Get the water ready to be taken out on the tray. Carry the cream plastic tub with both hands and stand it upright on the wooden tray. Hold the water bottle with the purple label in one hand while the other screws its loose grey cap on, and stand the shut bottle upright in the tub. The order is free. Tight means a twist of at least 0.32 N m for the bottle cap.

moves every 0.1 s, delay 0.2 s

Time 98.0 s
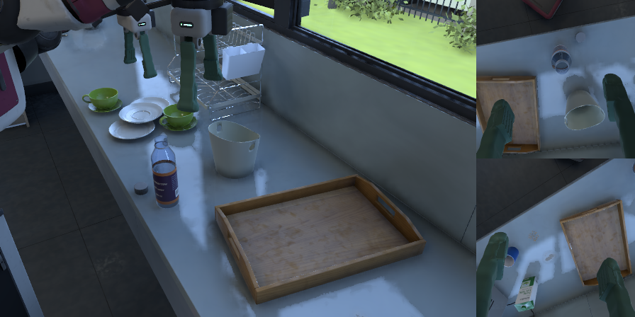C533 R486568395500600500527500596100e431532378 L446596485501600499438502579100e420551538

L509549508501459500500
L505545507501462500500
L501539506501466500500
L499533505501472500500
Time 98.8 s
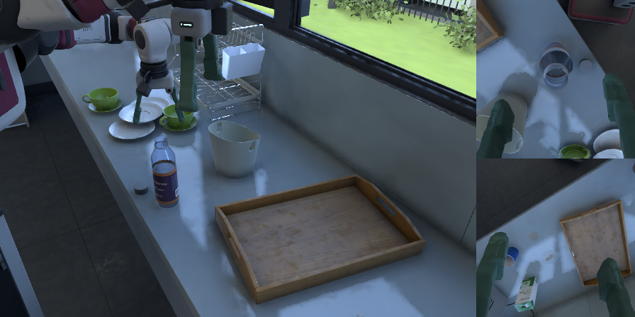C533 R486568395500600500527500596100e431532378 L451633491499600500401499485100e417586539

L499500500
hold
hold
L500504500501500500460
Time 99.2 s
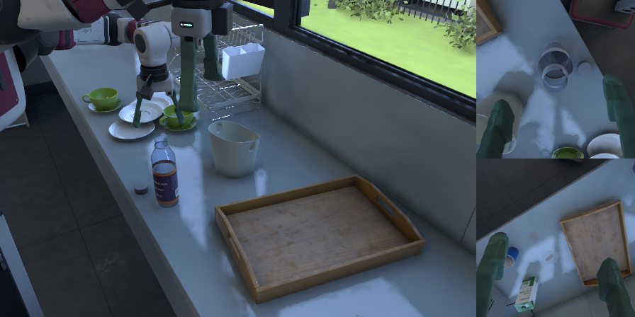C533 R486568395500600500527500596100e431532378 L451634491500600500401500484100e416586539

L500510500501500500460
L500515499500500500460
L500519500
L500521500500500500460
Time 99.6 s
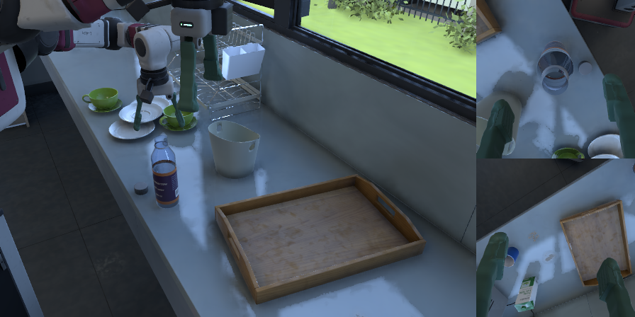C533 R486568395500600500527500596100e431532378 L451638491500600500401500484098e416591538

L500520500500500499461
L499516500
L499511500
L500506499
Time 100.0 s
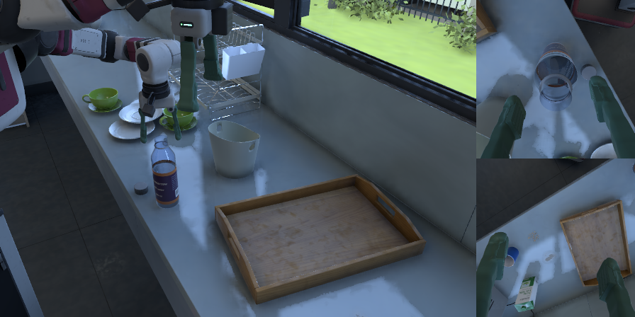C533 R486568395500600500527500596100e431532378 L451646491500600500401500484069e413597536

hold
hold
hold
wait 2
R500500500500500500485 L500499500500500500460
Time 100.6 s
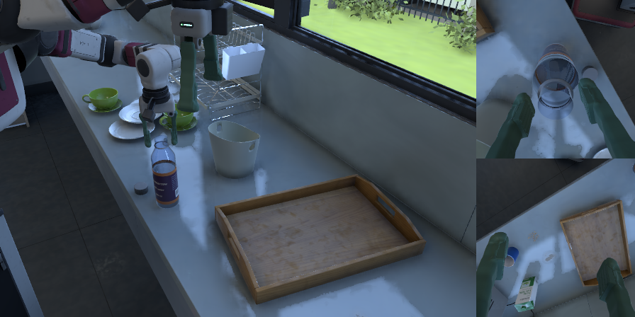C533 R486568395500600500527500596100e431532378 L451648491501600500401501484052e412600535

L500500500500500500460
L500500500500500500460
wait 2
L499500500500500500460
L499500500500500500460
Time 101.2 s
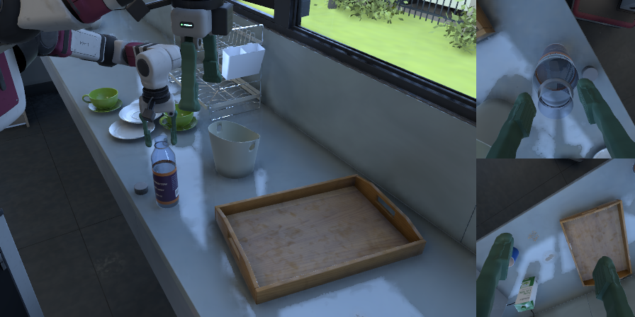C533 R486568395500600500527500596085e431532378 L451648491500600500401500484042e412600535

L500500500500500500466
hold
hold
R503505501502501500500e503509496 L500495499
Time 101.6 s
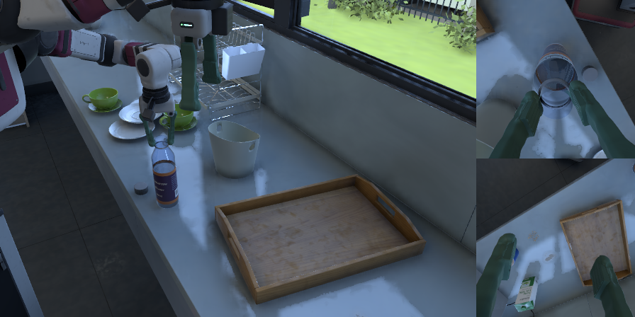C533 R486568395500600500527500596085e431532378 L451648491500600500401500484031e412600535

R508514503506502499500 L501487497
R514526505510504498500 L503478494
R519536507515507498500 L505468491
R522543509519509498500 L507465487500499500500
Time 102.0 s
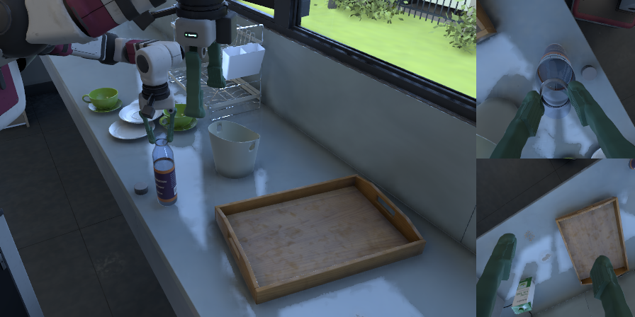C533 R489574397502600508531492595085e435540375 L451643490500600500401500483029e414597535

R521545511521511498500 L509469483498496499500
R519545512523513499500 L513478475495492498500
R516545511524515500500 L518487465490489498500
R514543509524517500500 L523493457487486498500
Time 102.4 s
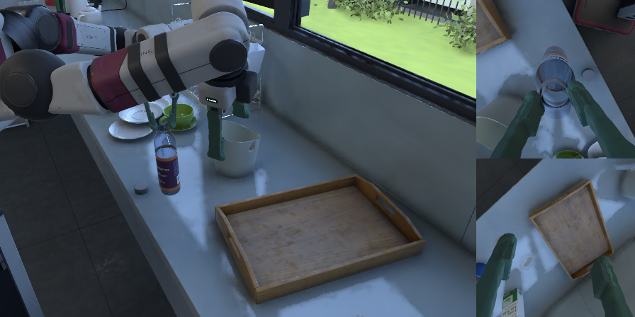C533 R499594401508593537545464582085e438558368 L456630482501600496403501477029e425596531

R511540507525518501500 L524496453486483498500
R507536504525519503500 L525497452486483499500
R504533500524519504500 L525497453486483500500
R501530498524519505500 L524496453488483502500
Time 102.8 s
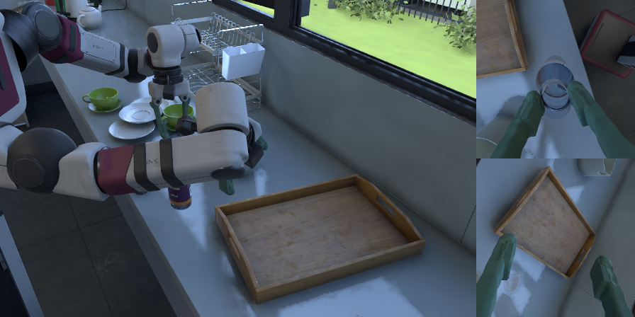C533 R504612404520574564564441549085e435583362 L466628462506597477411495455029e434607516

R499528495523519506500 L524496454489484504500
R497526492522520506500 L524497454490484505500
R495525489522520507500 L524497454492484506500
R493523486522520508500 L524497454494484507500
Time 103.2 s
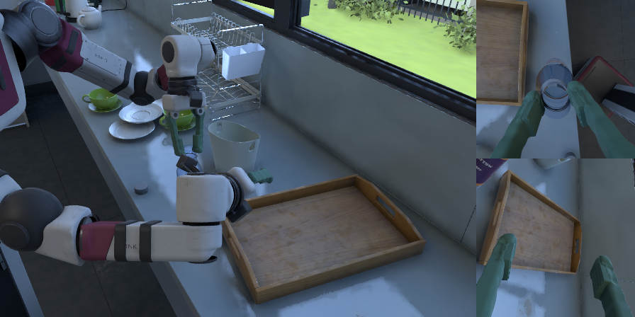C533 R504624402536551578578437505085e425603358 L477627441507593463426480436029e442614496

R491523483521520508500 L524497455497484508500
R489523480521520508500 L524497456500485508500
R487522478521520509500 L524497457504486509500
R485522476521520509500 L523497459508486510500
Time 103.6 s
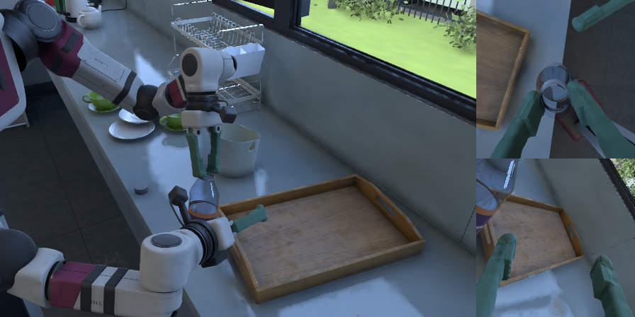C533 R500635395555531577579453462085e410620358 L487627421503592462446469422029e449611475

R482522474520519509500 L520497463512487509500
R483519475518517508500 L518497466512488506500
R485514480514513506500 L518496468510487503500
R490509489508508504500 L517496472506488501500
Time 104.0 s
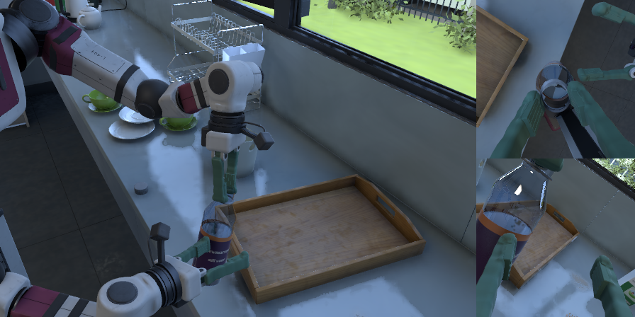C533 R493644383573517566568480430085e395631359 L496627404495597478466478409029e457595453

R496504496503504502500 L514497479502491500500
L510498488500494499500
L505498496
hold
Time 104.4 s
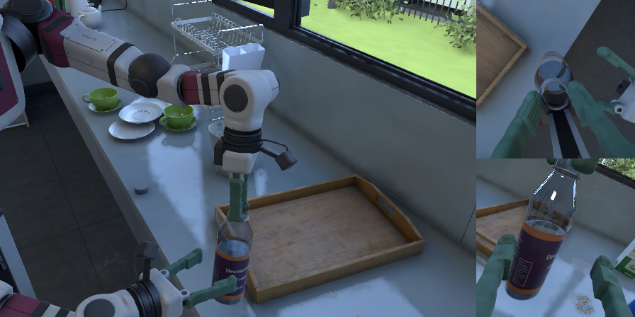C533 R491647380578515561563488423085e390633360 L501626393496599484480483404029e459578442

hold
hold
hold
R499499500
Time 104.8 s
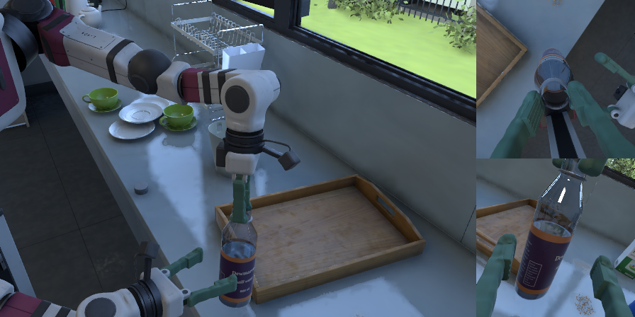C533 R491647381578515561563488423085e390633360 L502626393497599483480483403029e459578442

hold
hold
R503500505501500500500
R507502510502500501500
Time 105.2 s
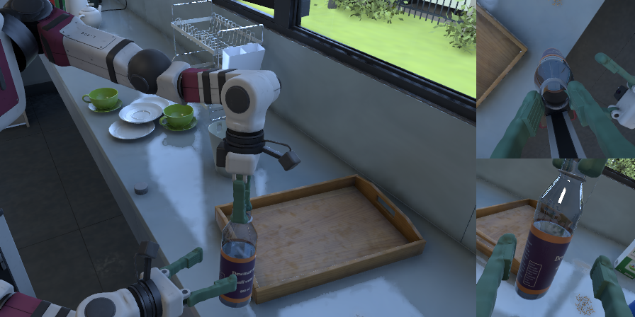C533 R491647381578515561563488423085e390633360 L502626393497599483480483403029e459578442

R513503516503500502500
R517504519503500503500
R518504520503501503500
R517504520503501503500
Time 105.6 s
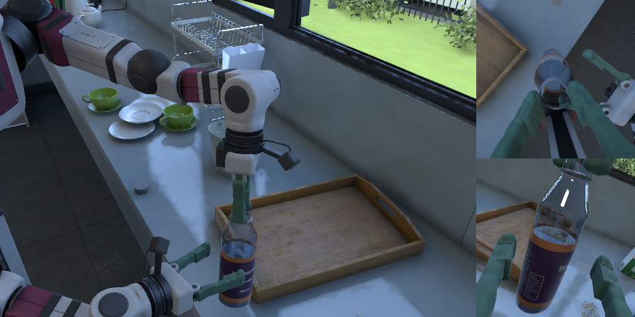C533 R496648387577515562563493423085e396630364 L502626393497599483480483403029e459578442

R514503517502501502500
R509502512502500501500
R504501506501500501500
hold
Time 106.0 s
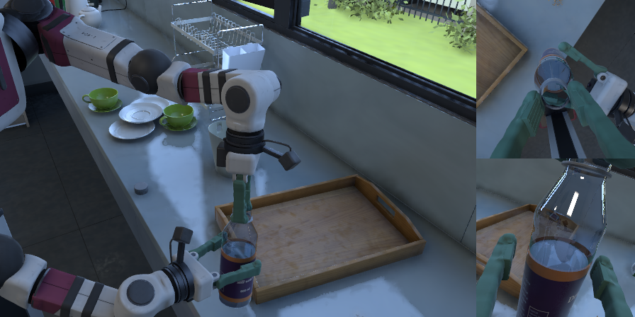C533 R503650394577514562563498422085e403626368 L502626393497599483480483403029e459578442

hold
hold
R499500500500500500460
R500500500500500500460
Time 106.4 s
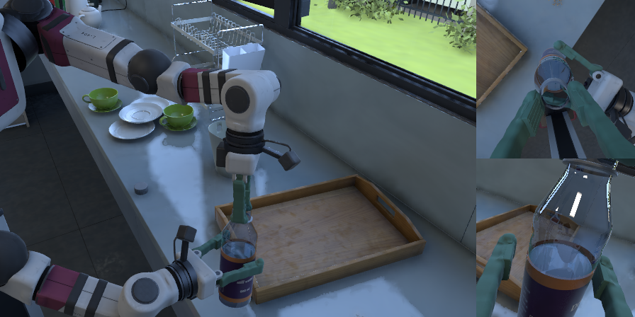C533 R503650394577515562563499422085e404626368 L502626393497599483480483403029e459578442

R500499500500500500460
hold
hold
R499500500500500500462
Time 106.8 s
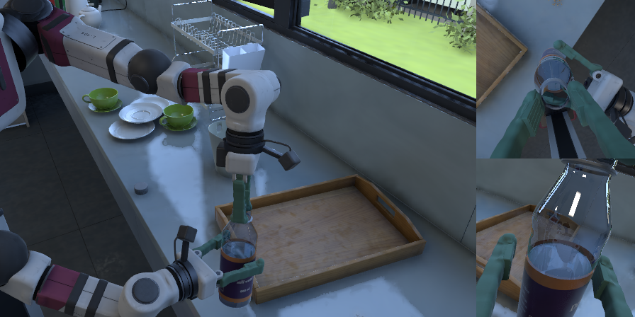C533 R504650394577515562563499422082e404626368 L502626393497599483480483403029e459578442

hold
R499499501 L500498500499500500500
hold
hold
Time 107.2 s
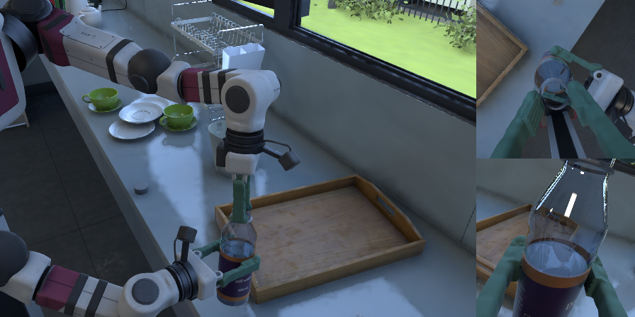C533 R503650394577515562563499422059e404626368 L502626393497599483480483403028e459578442

hold
hold
L499500500500500500535
hold
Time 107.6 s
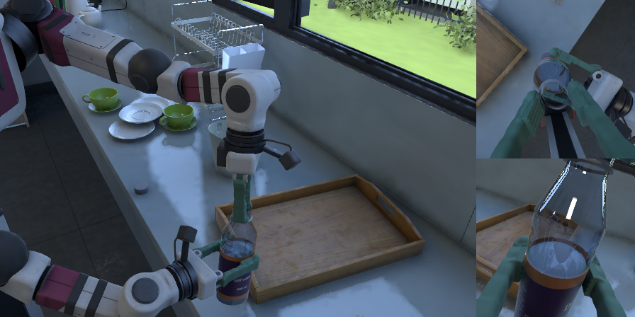C533 R504650394577515562562499422055e404626368 L502626393497599483480483403029e459578443

L499499500
hold
hold
hold
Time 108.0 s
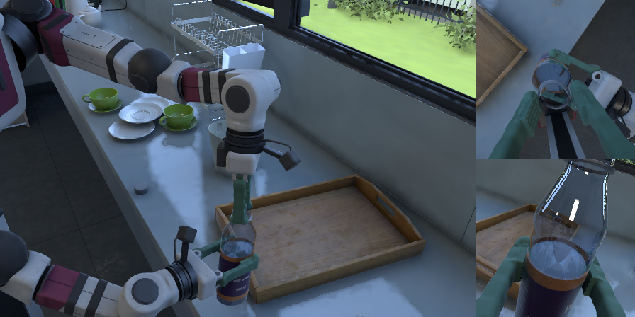C533 R503650394577515562563499422054e404626368 L502626393497599483480483403042e459577442

hold
hold
hold
hold
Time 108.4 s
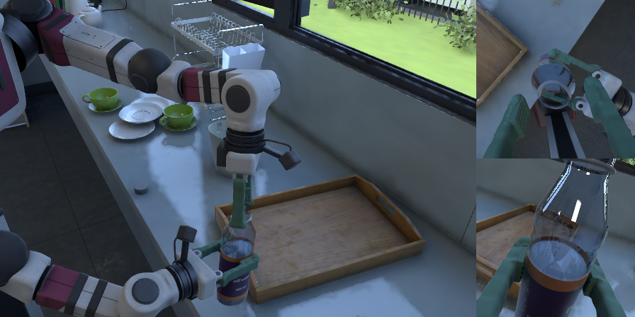C533 R503650394577515562563499422054e404626368 L502626393497599483480483403064e459578442

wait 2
L499498500
L499493501
L499487503
L497485508500497501500
L493487514500493501500
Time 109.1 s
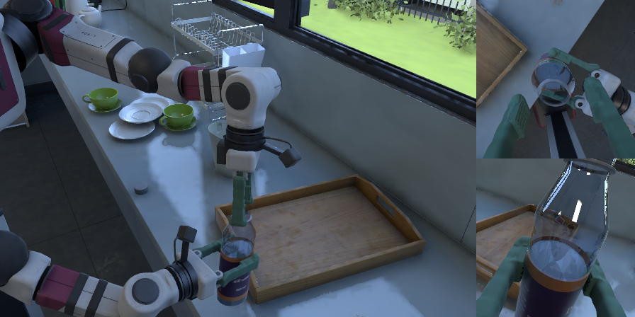C533 R503650394577515562563499422054e404626368 L502623394497599483480483403064e459577443

L487499521497488502500
L481511528493482504500
L477519534489478504500
L474522536487476503500
